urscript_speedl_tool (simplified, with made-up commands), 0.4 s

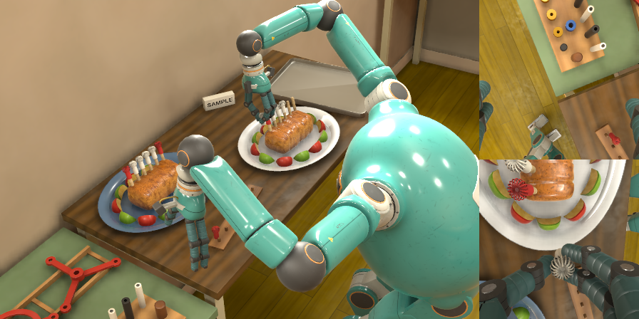R 5 1025 1542, 11 99 -9, 80 -14 -59, 3, tips 0 -11 145, 12 10 147, -12 7 146. L -178 957 969, -21 98 -5, -51 -7 86, 126, tips 0 75 145, 12 -74 147, -12 -74 147. Base. Camera 2048, -4 61 79, 100 6 0

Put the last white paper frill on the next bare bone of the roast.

right: speedl(in_tool([0.272, -0.062, -0.038, -0.13, -0.01, 0.07]), a=5)
right: rq_move(255)
right: set_thumb([0.000, 0.000, 0.000])
right: set_index([0.000, 0.000, 0.000])
right: set_middle([0.000, 0.000, 0.000])
left: speedl(in_tool([0.000, 0.000, 0.000, 0.00, 0.00, 0.00]), a=5)
left: rq_move(0)
left: set_thumb([0.000, 0.000, 0.000])
left: set_index([0.000, 0.000, 0.000])
left: set_middle([0.000, 0.000, 0.000])
set_base([0.000, 0.000, 0.000])
